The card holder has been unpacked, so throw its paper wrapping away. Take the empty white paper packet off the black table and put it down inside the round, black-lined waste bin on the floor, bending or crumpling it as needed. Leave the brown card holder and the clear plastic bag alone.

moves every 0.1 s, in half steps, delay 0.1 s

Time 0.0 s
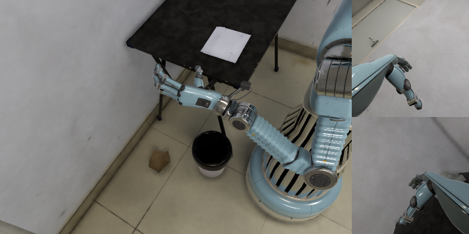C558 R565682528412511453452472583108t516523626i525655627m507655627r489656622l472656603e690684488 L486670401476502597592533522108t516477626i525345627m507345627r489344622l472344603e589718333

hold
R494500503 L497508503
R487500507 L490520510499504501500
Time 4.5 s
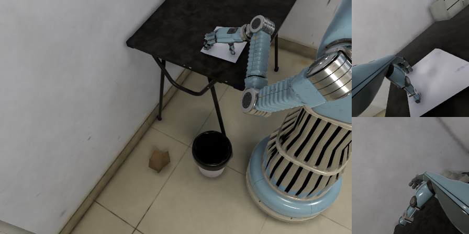C558 R556682533412511453452472583108t516523626i525655627m507655627r489656622l472656603e682687494 L529734485500600500587500451091t516465629i525358628m506356628r489355622l472352607e551711394

hold
L500504500t500500499
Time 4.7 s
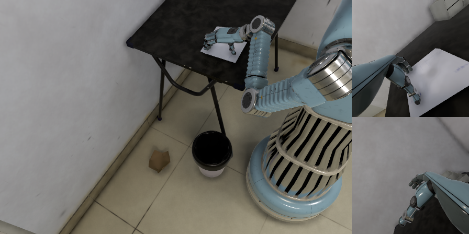C558 R556682533412511453452472583108t516523626i525655627m507655627r489656622l472656603e682687494 L529734484500600500587500451094t516467627i525356628m506356628r489355622l472352607e551711394

L499508501
L496510501
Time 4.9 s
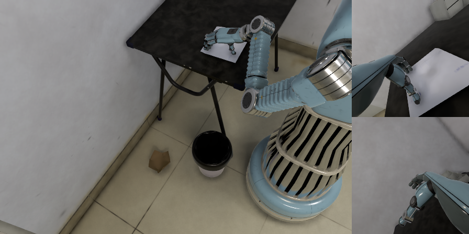C558 R556682533412511453452472583108t516523626i525655627m507655627r489656622l472656603e682687494 L529735485500600500587500451094t516467627i525356628m506356628r489355622l472352607e551711394

L497510500
L499510499e494500497
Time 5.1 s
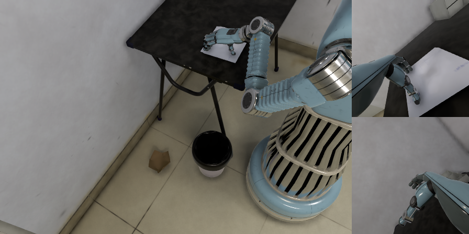C558 R556682533412511453452472583108t516523626i525655627m507655627r489656622l472656603e682687494 L529735485500600500587500451095t516467626i525356628m506356628r489355622l472352607e551711394

L500510500
L500512500
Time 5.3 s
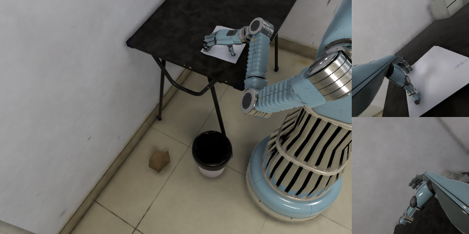C558 R556682533412511453452472583108t516523626i525655627m507655627r489656622l472656603e682687494 L528737485500600500587500451095t516467626i525356628m506356627r489355622l472352607e551711393

L500514500m500499500
L500518500
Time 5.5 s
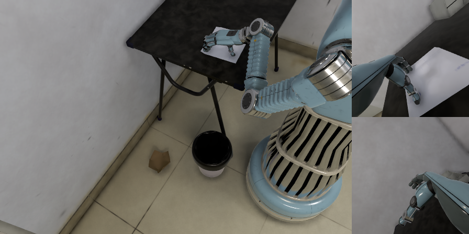C558 R556682533412511453452472583108t516523626i525655627m507655627r489656622l472656603e682687494 L528737485499600500587501451095t516467626i524355628m506356627r489355622l472352607e551711393

L500500500499500499500
Li501499499
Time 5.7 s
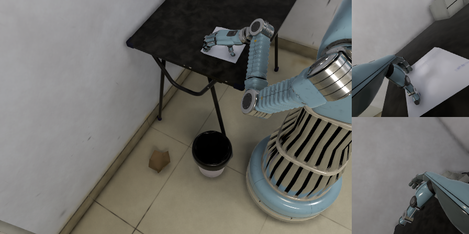C558 R556682533412511453452472583108t516523626i525655627m507655627r489656622l472656603e682687494 L528737485499600500587501451095t516467626i524356628m506356627r489355622l472352607e551711393

hold
hold
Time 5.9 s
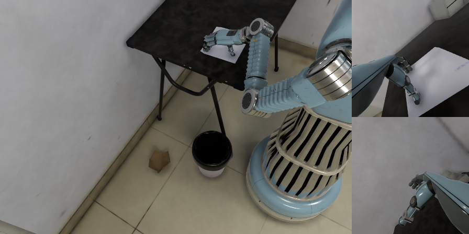C558 R556682533412511453452472583108t516523626i525655627m507655627r489656622l472656603e682687494 L528737485499600500587501451095t516467626i525355627m506355627r489355622l472352607e551711393

hold
Li500500501
L500502497t500490501i500511501m500510500r500510500l500509500
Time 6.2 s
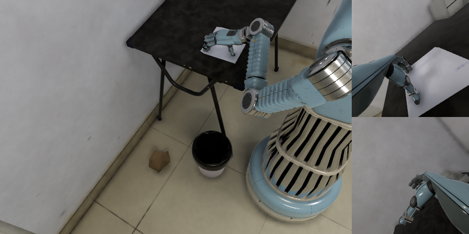C558 R556682533412511453452472583108t516523626i525655627m507655627r489656622l472656603e682687494 L528737485499600500587501451096t516467626i525355627m506355627r489355622l472352607e551711393

L500508497t500488501i500513500m500512500r500512500l500511500
L500514500t500488501i500512500m500512500r500512500l500511499
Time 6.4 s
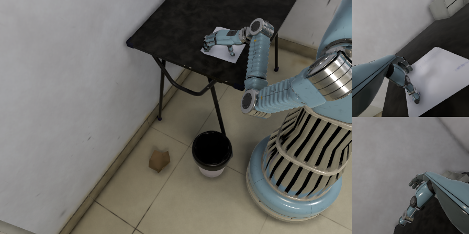C558 R556682533412511453452472583108t516523626i525655627m507655627r489656622l472656603e682687494 L528737485499600500587501451087t516463627i525360627m506359627r489360622l473358607e551711393

L501518499t500488500i500512500m500512500r500512500l500510499
L499520499499500499500t501502500i500513501m500512501r500512500l500511499
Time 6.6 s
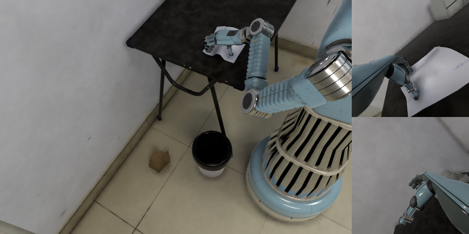C558 R557682533412511453452472583108t516523626i525655627m507655627r489656622l472656603e682687494 L529737485499600500587501451073t515456627i525366627m506366627r489368622l472365607e551711393

Li500513501m500512501r500512500l500512500
L499518496t501497501i499501501m500500501r500503500l500504500
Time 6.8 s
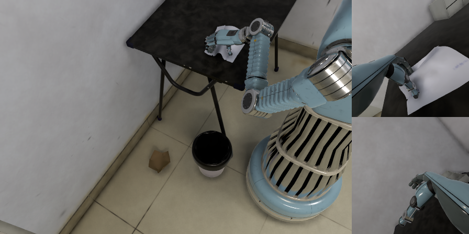C558 R557682533412511453452472583108t516523626i525655627m507655627r489656622l472656603e682687494 L528737485500600501587500451064t516455628i525373627m506374627r489376622l473373606e551711393

Lt500488501i499502501m500499500
Lt501481501i499506501m500501500
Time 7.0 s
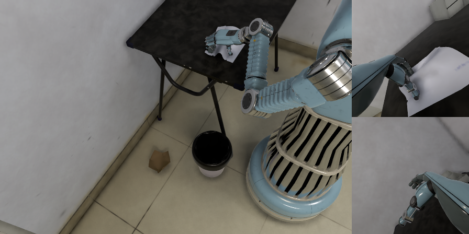C558 R556682533412511453452472583108t516523626i525655627m507655627r489656622l472656603e682687494 L528737485500600501587501451064t516456628i525375627m506376627r489379622l472376606e551711393

L499518496t501480500i499510500m500504500
Lt501482500i499511500m500505500r500501500l500501500
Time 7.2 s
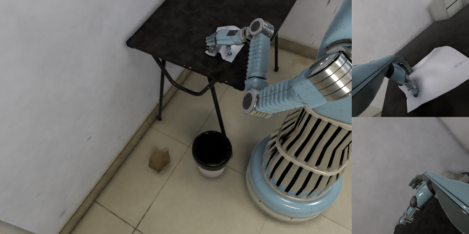C558 R557682533412511453452472583108t516523626i525655627m507655627r489656622l472656603e682687494 L529737485500600501587500451054t516447628i525376627m506376627r489377622l473375606e551711393

Lt501485498i500511499m500506499r500505500l500504500
Lt501481496i500516498m500514499r500512500l500512500
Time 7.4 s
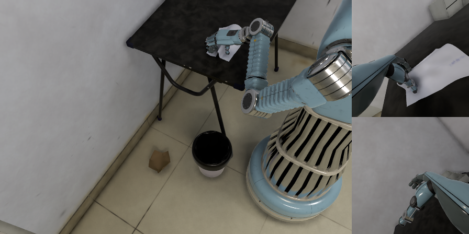C558 R557682533412511453452472583108t516523626i525655627m507655627r489656622l472656603e682687494 L529737485500600501587500451040t516437628i524382627m506379627r489378622l473375606e551711393

Lt501488497i500512499m500511499r500514500l500514500
Lt500495499i500506501m500508501r500512500l500512500
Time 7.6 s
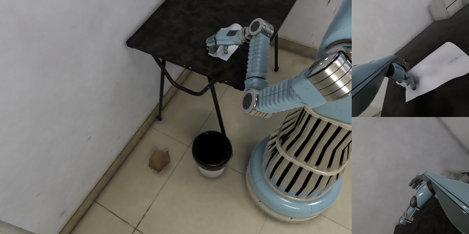C558 R557682533412511453452472583108t516523626i525655627m507655627r489656622l472656603e682687494 L529737485500600500587500451021t516428626i524391625m506388626r489385622l472383606e551712393

Li500502502m500504501r500509500l500508500
L500510494503498497500t500502500m500502501r500504500l500504500
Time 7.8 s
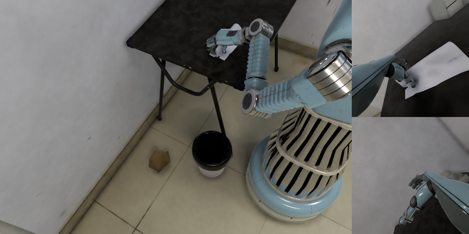C558 R556682533412511453452472583108t516523626i525655627m507655627r489656622l472656603e682687494 L528737485500600501587501451015t517425626i524394626m506391626r489393622l472391606e551712393

L499508493511498492500t500505500i500497501m500499501r500498500l500498500
L497506491520498486500t500507500i500495501m500497501r500493500l500493500e498510466
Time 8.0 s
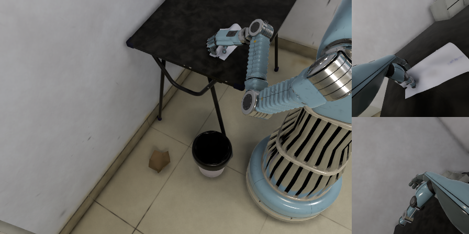C558 R556682533412511453452472583108t516523626i525655627m507655627r489656622l472656603e682687494 L529737485501600503587501451015t516425627i524395627m506393627r489396622l472393606e551712392

L494504494527498485500t500507501i500494501m500496501r500492500l500492500e485508456
L496500493530498482500t500503500i501497501m500497501r500497500l500497500e476504449
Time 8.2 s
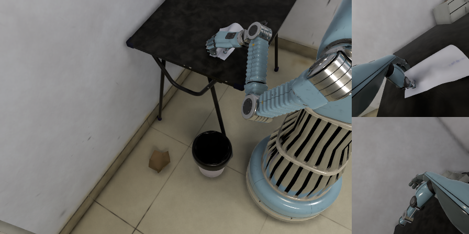C558 R556682533412511453452472583108t516523626i525655627m507655627r489656622l472656603e682687494 L528737485507599512588500452021t516429626i524391627m506392626r489391622l472388606e551713389

L497500491533500482500t500502498e483504444
L496498493533500482500t500498501i500504500m500503501r500504500l500504500e498510443
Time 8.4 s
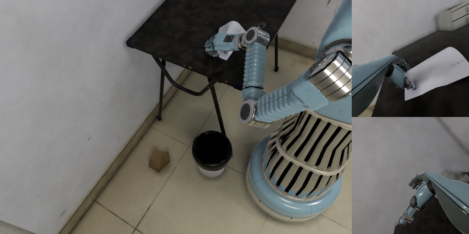C558 R556682533412511453452472583108t516523626i525655627m507655627r489656622l472656603e682687494 L528736485513596523588500452025t516431627i525389628m506390627r489389622l472386606e548713384

L497498494533500482500t500496500i500501499m500500501r500506501l500506500e511514448
L500500494532500481500t501489498i499505499m500503500r500507501l500506500
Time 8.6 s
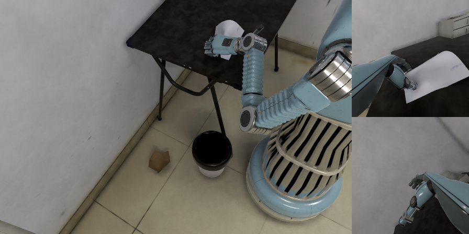C558 R556682533412511453452472583108t516523626i525655627m507655627r489656622l472656603e682687494 L528736485519592535588500452024t516432628i525391628m506391627r489391622l472388606e548714378

L499500493530500482500t501482493i499509498m500505499r500506501l500506500
L499500493526500486500t501480492i499512498m500508498
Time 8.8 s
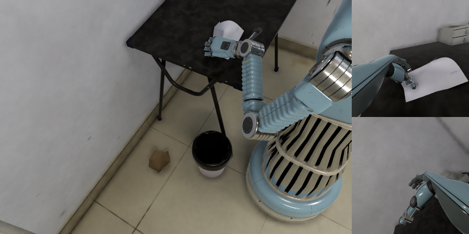C558 R556682533412511453452472583108t516523626i525655627m507655627r489656622l472656603e682687494 L528735485525586545588500452016t517426626i525393627m506392627r489395622l472392606e549716373

L499502496520500489500
L500502497514498492500t501494496m500503499
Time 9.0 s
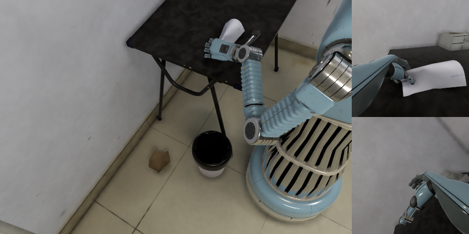C558 R556682533412511453452472583108t516523626i525655627m507655627r489656622l472656603e682687494 L528734484529580552588500452000t517413623i524399626m506397626r489397622l472395606e551717369

Lt501493497i499507499m500505499r500504500l500504500
L501504499501500499500t501494499
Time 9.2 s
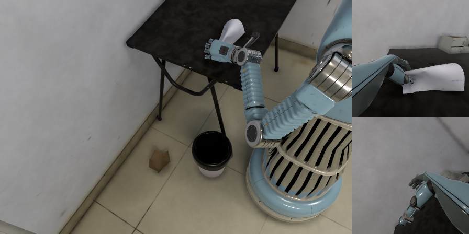C558 R556682533412511453452472583108t516523626i525655627m507655627r489656622l472656603e682687494 L528734484530578555588500452000t516413622i524399626m506398626r489398622l472395606e552717367

Lm500504500
Lt501493497
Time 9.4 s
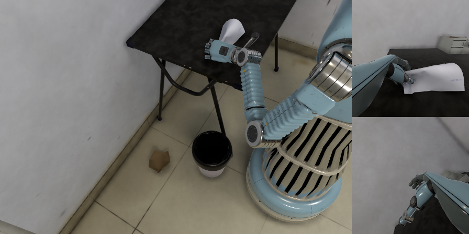C558 R556682533412511453452472583108t516523626i525655627m507655627r489656622l472656603e682687494 L528734484530577556588500452000t516413623i524399627m506399627r489400622l472399606e552718366

L500502500t501491497i499509498m500504499r500502500l500501500
L501496499r500503500
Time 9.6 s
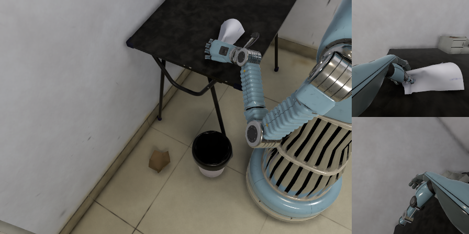C558 R556682533412511453452472583108t516523626i525655627m507655627r489656622l472656603e682687494 L528734484530577556588500452000t516413623i524399627m506399627r489400622l472399606e552717366

L503486494m500505499l500501500
L503468492t501492496l500502500e486494497
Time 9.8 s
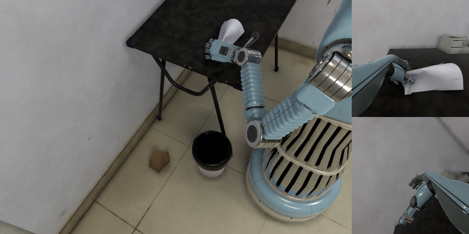C558 R556682533412511453452472583108t516523626i525655627m507655627r489656622l472656603e682687494 L528734484530577556588500452000t516413624i524399627m507399627r489402622l472400606e552717366

L503452486t501496498i500506498m500503499
L503450486t500498499i500505499m500502499
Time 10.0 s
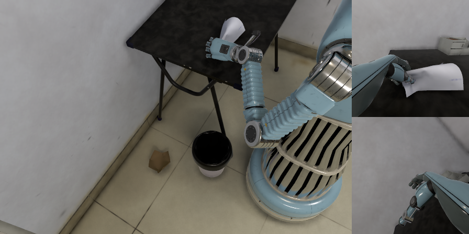C558 R556682533412511453452472583108t516523626i525655627m507655627r489656622l472656603e682687494 L529729483530577556588500452000t516413624i524399627m507400627r489403622l472401606e551717366

L503460489t501496499i499506499m500503499
L502476493t501494498i499507498r500501500
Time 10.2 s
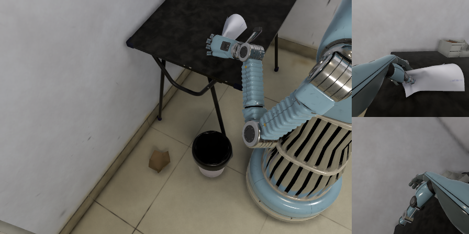C558 R556682533412511453452472583108t516523626i525655627m507655627r489656622l472656603e682687494 L529724481530577556588500452000t517414624i525400627m507400627r489403622l472401606e550716366

L500490497i499506498
Li499508498m499506499r500505500l500504500
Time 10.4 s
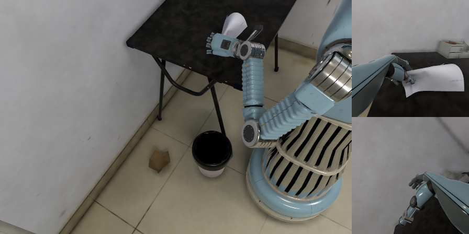C558 R556682533412511453452472583108t516523626i525655627m507655627r489656622l472656603e682687494 L529722481530577556588500452000t517414624i525400627m507400627r489403622l472401606e549716366

Ll500505500
hold
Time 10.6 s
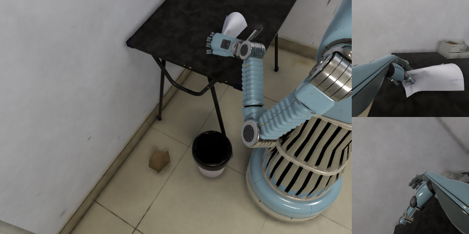C558 R556682533412511453452472583108t516523626i525655627m507655627r489656622l472656603e682687494 L529722481530577556588500452000t517414624i525400628m506401627r489406622l472403606e549716366

Lt500494497m500505499
Lr500501500
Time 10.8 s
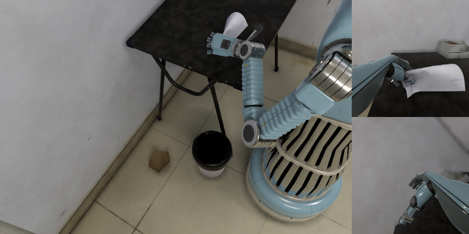C558 R556682533412511453452472583108t516523626i525655627m507655627r489656622l472656603e682687494 L529722481530577556588500452000t517414624i525401628m506402628r489408622l472406606e549716366

hold
hold
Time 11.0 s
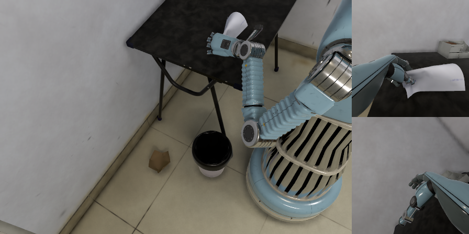C558 R556682533412511453452472583108t516523626i525655627m507655627r489656622l472656603e682687494 L529722481530577556588500452000t516415624i525401628m506402628r489408622l472406606e549716366

L492494480503502506500
L481488457504502513500
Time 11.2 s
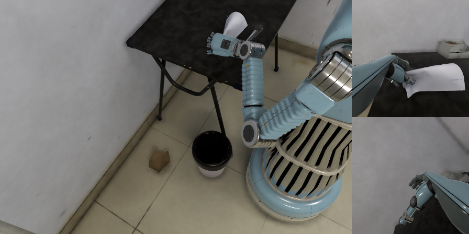C558 R556682533412511453452472583108t516523626i525655627m507655627r489656622l472656603e682687494 L529722481530577556588501452000t516415624i525401628m506403628r489408622l472406606e549716366

L468484431505504520500e489488416
L459480414508504526500e490476391
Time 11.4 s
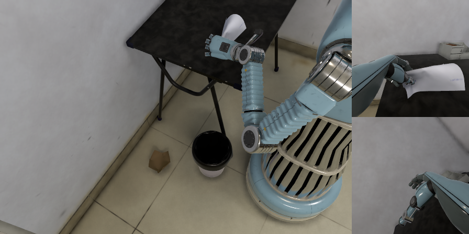C558 R556682533412511453452472583108t516523626i525655627m507655627r489656622l472656603e682687494 L526720475526578557587507451000t516415624i525401628m506403628r489408622l472406606e548716361

L457480406508506528500t501491496i499508498e495468382
L458480404508506528500t501489496i499509498m500505499e505462384
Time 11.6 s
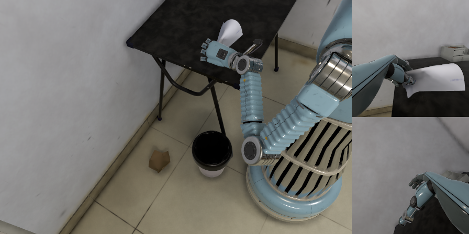C558 R556682533412511453452472583108t516523626i525655627m507655627r489656622l472656603e682687494 L521718465519578559585517450000t516415624i525402628m506403628r489408622l472406606e547713349

L458482407505506528500t501488494i499510497m500505498e511454390
L457484406504504527500t501486494i498511497m500506498e516448396
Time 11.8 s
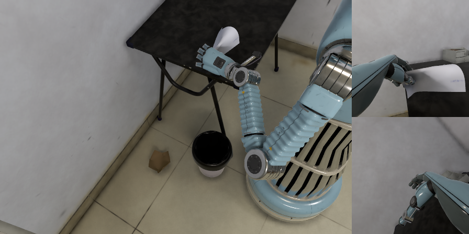C558 R556682533412511453452472583108t516523626i525655627m507655627r489656622l472656603e682687494 L516716455512579561581528448000t517415625i525402628m506403628r489408622l472406606e547709336

L457488406502504528500t501485493i498512496
L460490406499506528500t501484492m499507497
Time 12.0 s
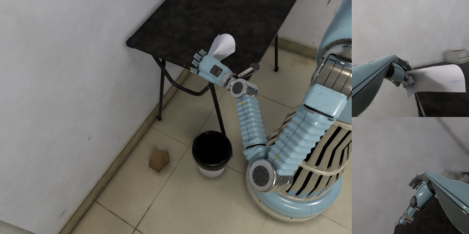C558 R556682533412511453452472583108t516523626i525655627m507655627r489656622l472656603e682687494 L512715447506579561578534448000t517415625i525402628m507403628r489408622l472406606e548703324

L460494406498506530500t501484492
L460500406497504531500r500501500
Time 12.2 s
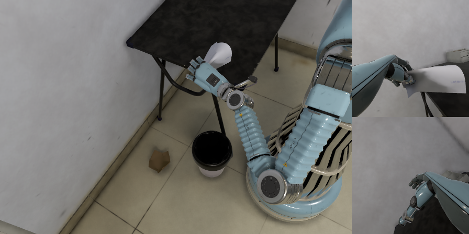C558 R556682533412511453452472583108t516523626i525655627m507655627r489656622l472656603e682687494 L506713434497579561571545445000t517415624i526402628m506402628r489408622l472406606e552697315

L464514410492504532500
L469528422491504534500
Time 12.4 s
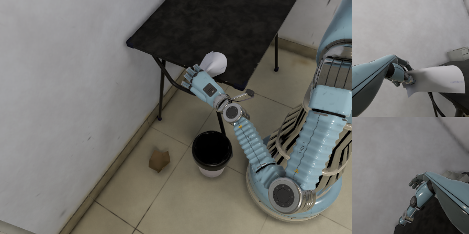C558 R556682533412511453452472583108t516523626i525655627m507655627r489656622l472656603e682687494 L501713424489579560564552443000t517414624i526402628m506403627r489409622l472406606e557693307

L479544437488504534500i497513496
L488558453487502532500
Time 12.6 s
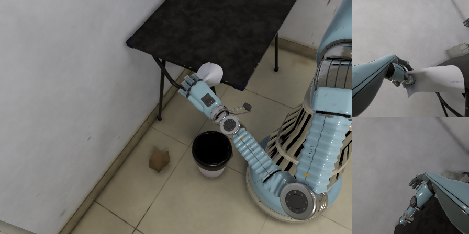C558 R556682533412511453452472583108t516523626i525655627m507655627r489656622l472656603e682687494 L498717416480580557555557440000t517414624i526402628m506403627r489409622l472406606e564692304

L499572470482502531500
L507582482480502531500
